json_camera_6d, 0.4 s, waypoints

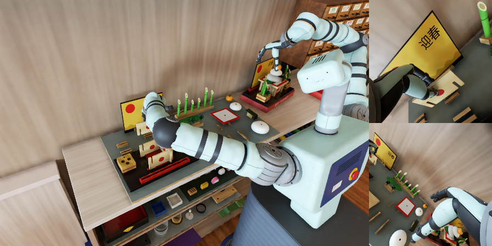R 348 -247 945, -5 78 62, -53 -55 65, 81, tips 13 -10 103, 18 89 104, 3 90 105. L -177 -2 1087, -6 77 63, 58 54 -61, 2, tips 12 -32 105, 20 -45 106, 5 -47 105. Base. Camera 1584, 5 -78 -62
{"right": {"position": [0.348, -0.247, 0.945], "rotation": [-0.849, 0.295, -0.439, -0.527, -0.547, 0.651], "gripper": 0.081, "thumb": [0.013, -0.010, 0.103], "index": [0.018, 0.089, 0.104], "middle": [0.003, 0.090, 0.105]}, "left": {"position": [-0.177, -0.002, 1.087], "rotation": [0.815, -0.328, 0.478, 0.577, 0.544, -0.610], "gripper": 0.002, "thumb": [0.012, -0.032, 0.105], "index": [0.020, -0.045, 0.106], "middle": [0.005, -0.047, 0.105]}, "base": [0.000, 0.000, 0.000]}

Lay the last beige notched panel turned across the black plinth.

{"right": {"position": [0.349, -0.247, 0.945], "rotation": [-0.849, 0.295, -0.439, -0.527, -0.547, 0.650], "gripper": 0.081, "thumb": [0.013, -0.010, 0.103], "index": [0.018, 0.089, 0.104], "middle": [0.003, 0.090, 0.105]}, "left": {"position": [-0.169, -0.018, 1.019], "rotation": [0.465, -0.533, 0.707, 0.881, 0.352, -0.315], "gripper": 0.000, "thumb": [0.013, -0.043, 0.101], "index": [0.019, -0.039, 0.104], "middle": [0.005, -0.042, 0.103]}, "base": [0.000, 0.000, 0.000]}
